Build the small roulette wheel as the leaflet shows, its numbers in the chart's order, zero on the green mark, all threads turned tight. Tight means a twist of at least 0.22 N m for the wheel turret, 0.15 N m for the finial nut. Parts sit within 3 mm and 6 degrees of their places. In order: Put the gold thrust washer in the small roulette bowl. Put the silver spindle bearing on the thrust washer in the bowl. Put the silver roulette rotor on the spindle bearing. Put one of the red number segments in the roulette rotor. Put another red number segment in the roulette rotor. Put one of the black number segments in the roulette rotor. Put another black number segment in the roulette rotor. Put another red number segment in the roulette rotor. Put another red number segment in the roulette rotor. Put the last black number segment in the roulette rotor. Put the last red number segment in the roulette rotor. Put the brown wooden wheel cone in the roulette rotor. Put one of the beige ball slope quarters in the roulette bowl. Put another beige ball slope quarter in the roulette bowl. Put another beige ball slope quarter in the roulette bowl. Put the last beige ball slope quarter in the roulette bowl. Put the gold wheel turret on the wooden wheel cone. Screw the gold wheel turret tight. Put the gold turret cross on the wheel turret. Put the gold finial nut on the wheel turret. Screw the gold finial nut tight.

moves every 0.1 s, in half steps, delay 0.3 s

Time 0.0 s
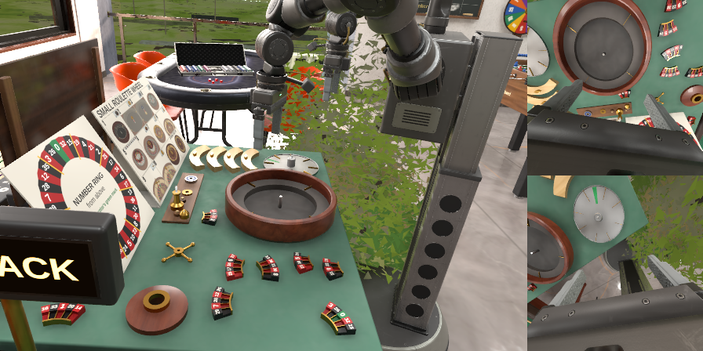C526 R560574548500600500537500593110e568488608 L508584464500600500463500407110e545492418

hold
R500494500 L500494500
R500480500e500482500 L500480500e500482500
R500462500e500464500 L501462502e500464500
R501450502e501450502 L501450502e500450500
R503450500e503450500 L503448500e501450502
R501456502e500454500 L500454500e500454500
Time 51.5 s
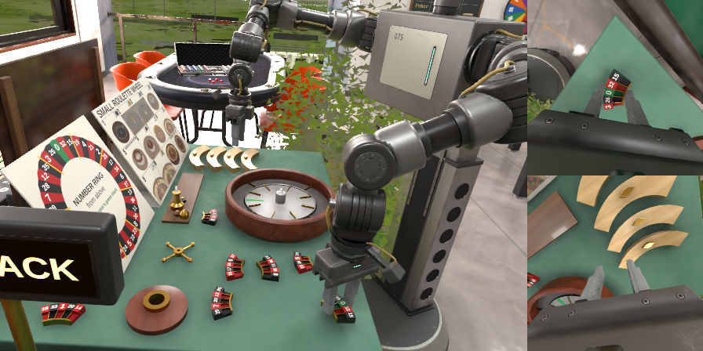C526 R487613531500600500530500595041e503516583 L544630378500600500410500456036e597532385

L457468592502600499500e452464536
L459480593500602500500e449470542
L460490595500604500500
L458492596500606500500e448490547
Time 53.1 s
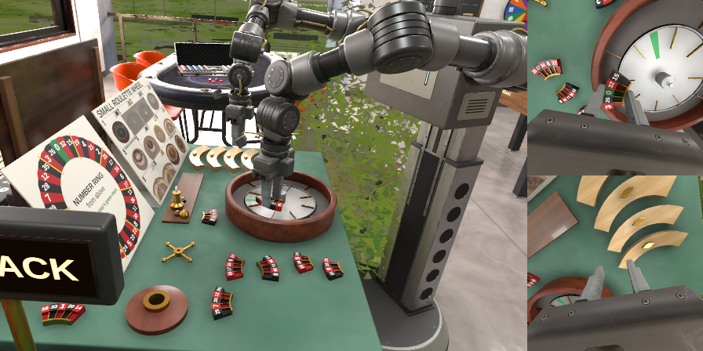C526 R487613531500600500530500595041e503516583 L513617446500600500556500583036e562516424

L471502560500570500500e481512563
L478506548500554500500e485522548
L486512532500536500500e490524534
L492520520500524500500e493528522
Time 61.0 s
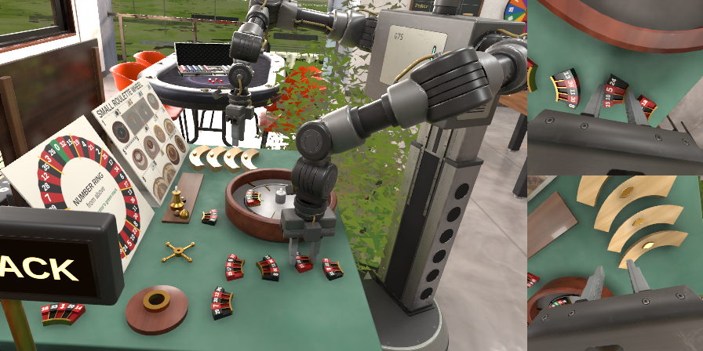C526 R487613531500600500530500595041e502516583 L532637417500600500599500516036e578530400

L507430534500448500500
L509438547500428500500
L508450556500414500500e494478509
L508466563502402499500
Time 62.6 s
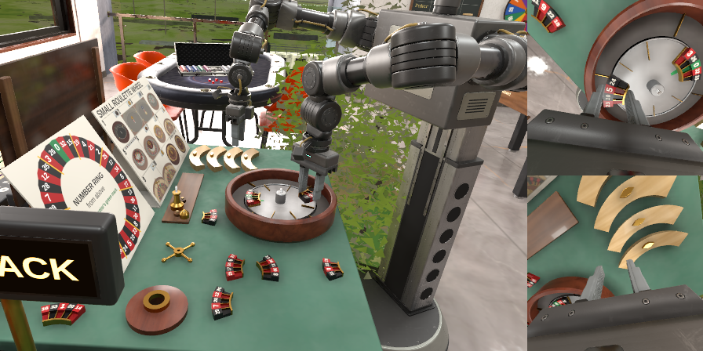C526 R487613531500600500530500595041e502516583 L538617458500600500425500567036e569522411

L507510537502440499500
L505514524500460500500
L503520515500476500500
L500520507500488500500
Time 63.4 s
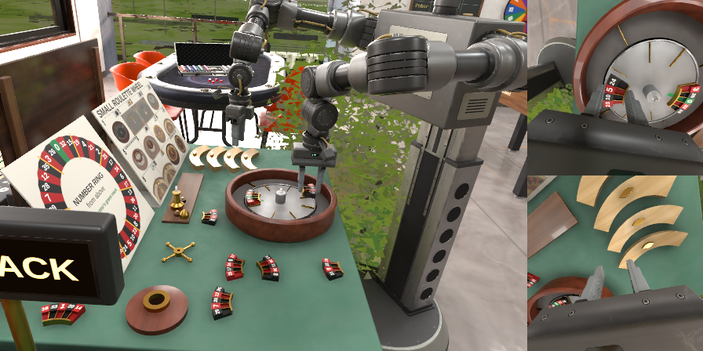C526 R487613531500600500530500595041e503516583 L540622472500600500400500499036e562528421

hold
L500500500
L502504499
L504512499
L506520498
L506522498500502503500
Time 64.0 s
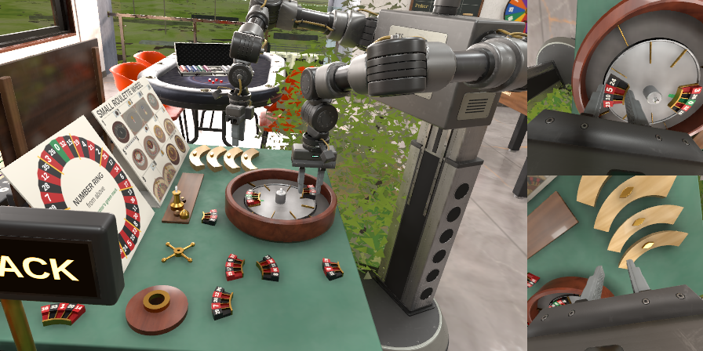C526 R487613531500600500530500595041e503516583 L540622472500600500400500499036e562529422

L503518498
L502514499
L498510501
L496508501
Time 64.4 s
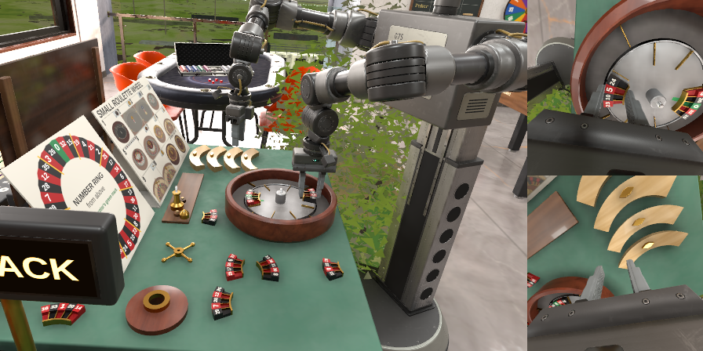C526 R487613531500600500530500595041e503516583 L540626471500600500400500500036e562531421

L496506501
L497504500
L500504500
hold
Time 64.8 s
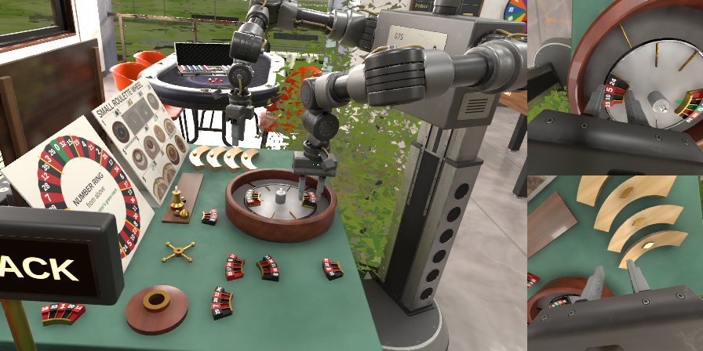C526 R487613531500600500530500595041e503516583 L540628471499600500400499500036e562533421

L503502500
hold
hold
L500500500500500497513
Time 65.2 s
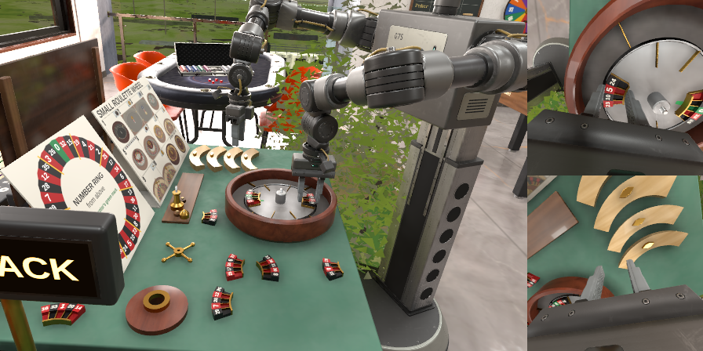C526 R487613531500600500530500595041e503516583 L540629471499600500400499500036e562534422

hold
L500500500500500500500
hold
hold
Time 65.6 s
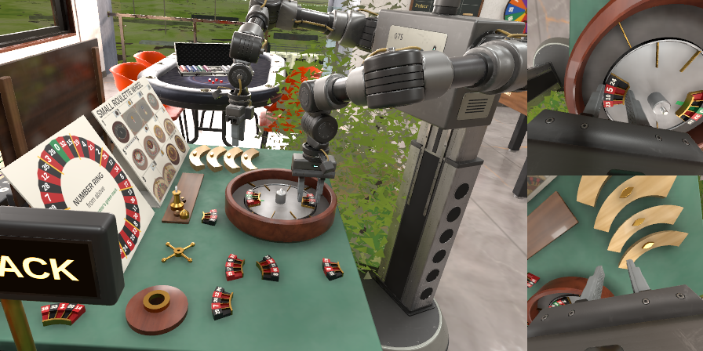C526 R487613531500600500530500595041e502516583 L540629471500600500400500500044e562534422

hold
L504500499
L506500501
L507500500
hold
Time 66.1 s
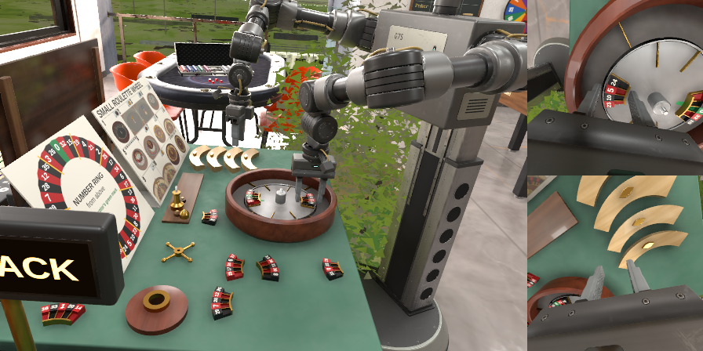C526 R487613531500600500530500595041e503516583 L540629471500600500400500500049e562534422

L504500499
hold
L503500500
hold
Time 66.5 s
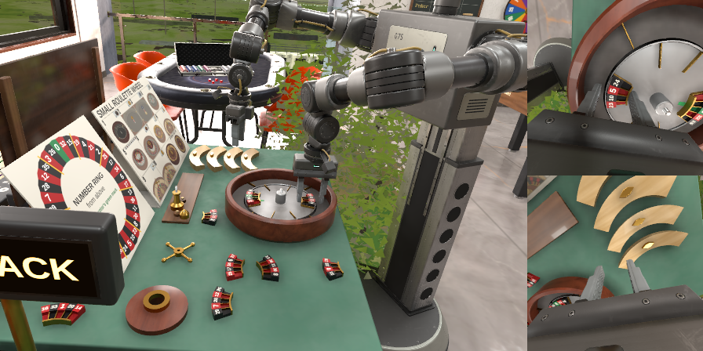C526 R487613531500600500530500595041e503516583 L541629471500600500400500500049e563534421

L500500500
L497500500
hold
hold
hold
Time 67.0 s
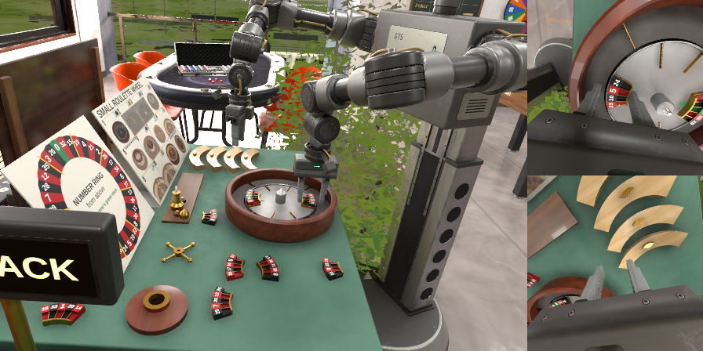C526 R487613531500600500530500595041e503516583 L541629471500600500400500500049e563534421

L500492500
L500482500
L500468500
L500460500
Re500502500 L501462494e504466495
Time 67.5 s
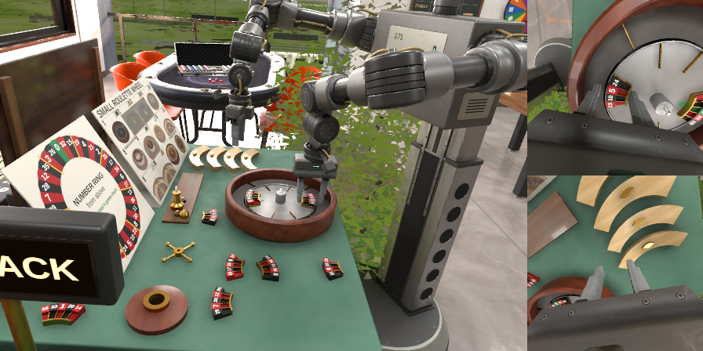C526 R487613531500600500530500595041e503516583 L541629471500600500400500500049e563534421

L503470483500498500500
L504480465
L505486442500496500500
L511494419500496500500
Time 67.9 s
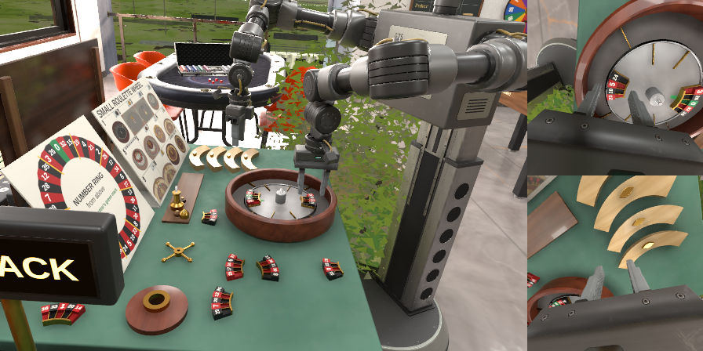C526 R487613531500600500530500595041e503516583 L541622471499600500400499500049e563529420

L514498402500494500500
L514500385500492500500
L514500375499492498500e571490420
L514500372499492498500e574488425
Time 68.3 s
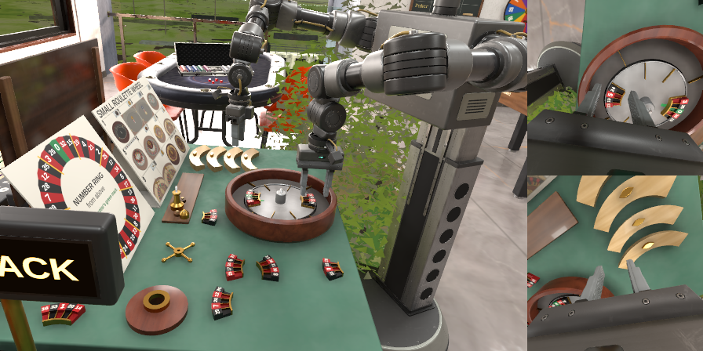C526 R487613531500600500530500595041e503516583 L542619463499600500400499498049e568526412

L515498376500492500500e572490436
L514502385500492500500e567496445
L513506397500494500500
L509516420500496500500
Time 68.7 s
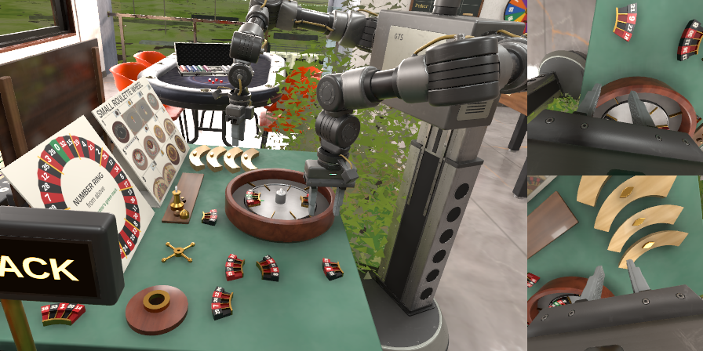C526 R487613531500600500530500595041e502516583 L544619440500600500400500494049e582524397

L507524444498496501500
L502532469
L502534486
L500526497
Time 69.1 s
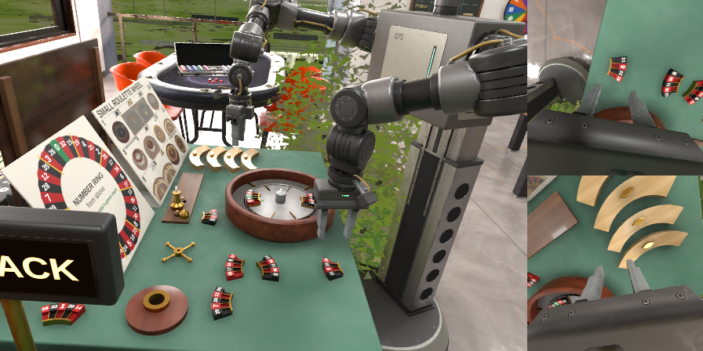C526 R487613531500600500530500595041e502516583 L547621417500600501401500489049e593525387

L500518500500500500500
hold
hold
hold
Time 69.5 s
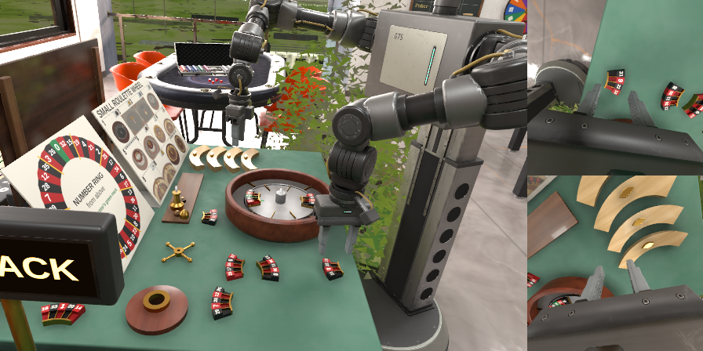C526 R487613531500600500530500595041e502516583 L548626412500600500401500487049e595528386

L500506500
L500514500
L502526499
L502534499
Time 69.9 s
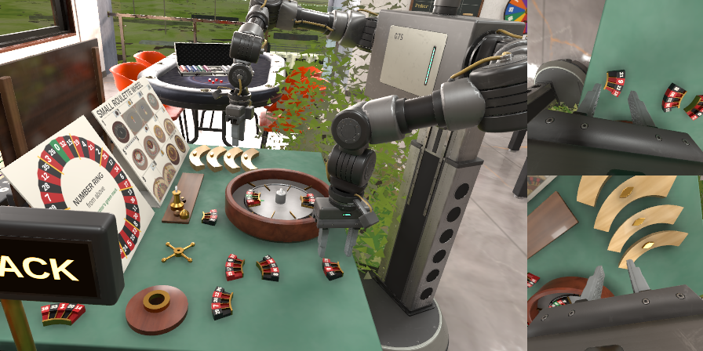C526 R487613531500600500530500595041e502516583 L548628412500600500401500487049e594529387

L502538499
L500534500
L500524500
L500516500
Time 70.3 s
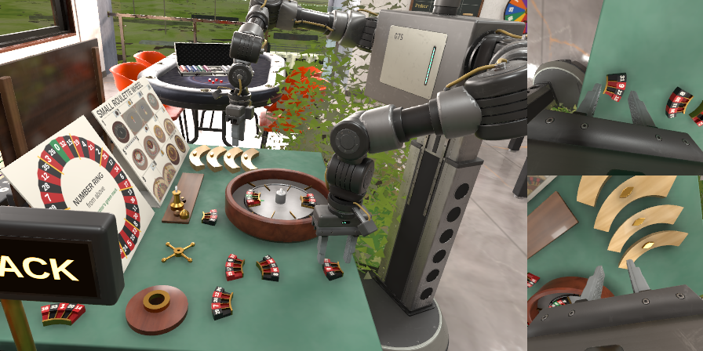C526 R487613531500600500530500595041e502516583 L548632412500600500401500487049e594532387

hold
L501502502
hold
hold
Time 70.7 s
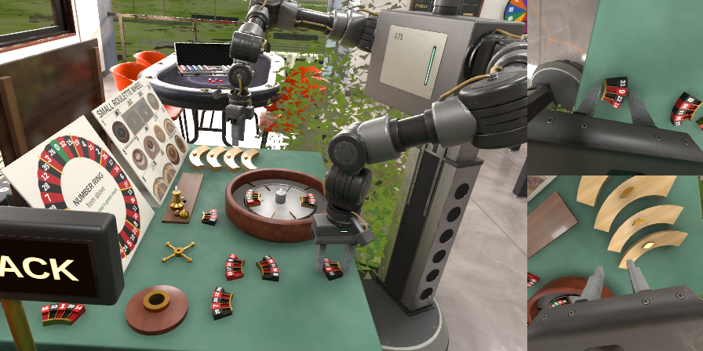C526 R487613531500600500530500595041e502516583 L548638412500600500401500487049e593536387

hold
L500500500500500500460
L500500500500500500460
L500500500500500500460
L500500500500500500490
L500496500500500500490
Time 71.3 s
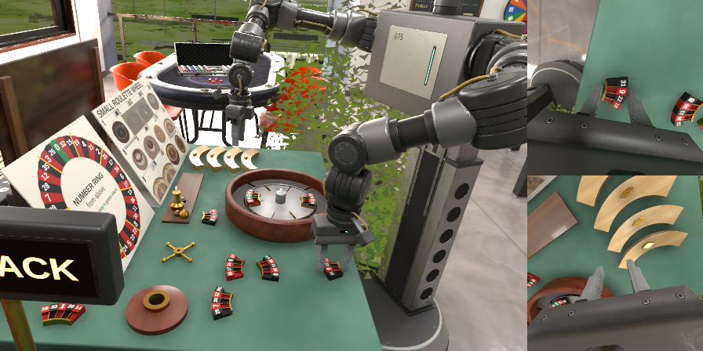C526 R487613531500600500530500595041e502516583 L548638412500600500401500487037e593536388

L500486500500500500490
L498470504500498500500e497478500
L496452508500494500500e497464500
L490436520500480500500
L478424535500462500500
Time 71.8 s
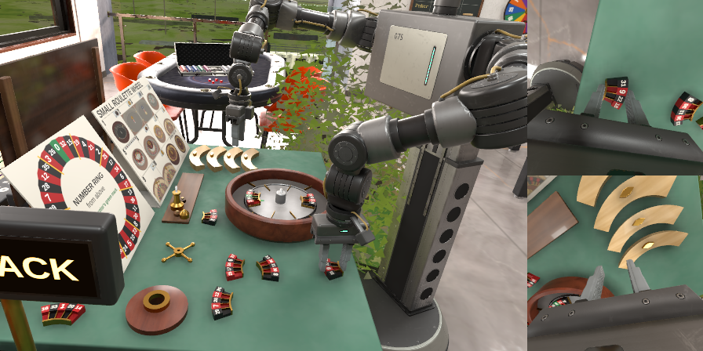C526 R487613531500600500530500595041e502516583 L548637412500600500401500487036e593535387

L463430558502440499500
L449446576502420499500e440470547
L442468591500404497500e425476563
L435482598500394500500e418484578
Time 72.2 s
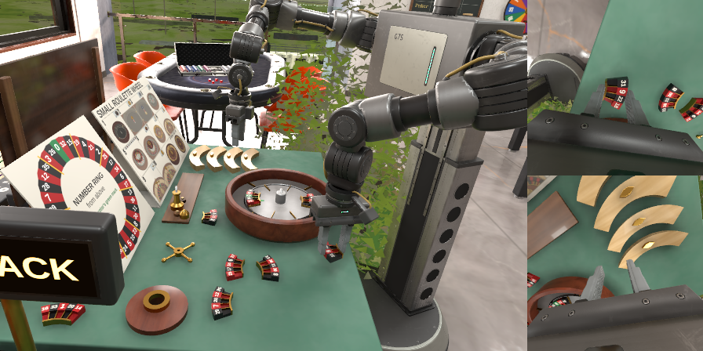C526 R487613531500600500530500595041e503516583 L546625416499600500403499474036e592528388

L436494600500396500500e424494579
L440500592501402502500e434506576
L450504578500416500500e446506568
L460506561500430500500e457502557
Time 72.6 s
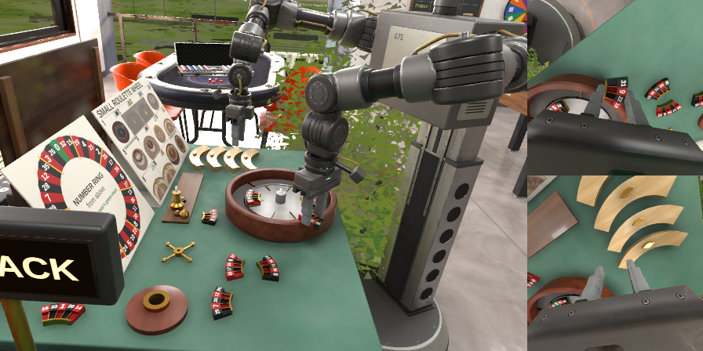C526 R487613531500600500530500595041e502516583 L536618430500600500429500430036e579524399

L471510545500448500500e468502545
L482520530501468502500
L489522515501482502500
L496518505
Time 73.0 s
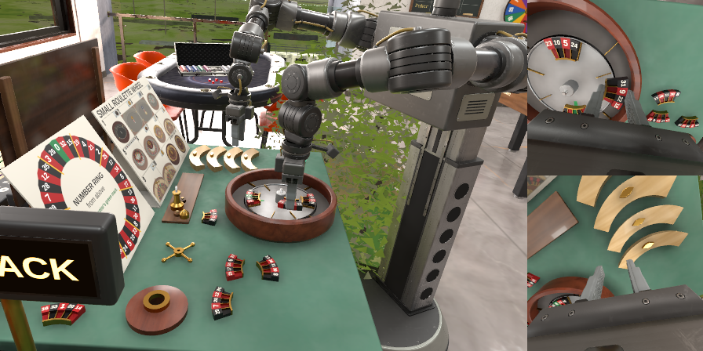C526 R487613531500600500530500595041e503516583 L524618448501600500489500401036e567524414

L500512500
hold
hold
hold
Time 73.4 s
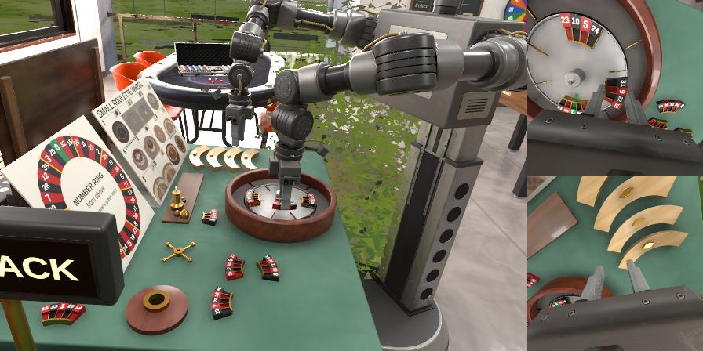C526 R487613531500600500530500595041e502516583 L521621452500600500505500400036e565527418

L500506497
L502516496
L502522496
L500520497498500501500
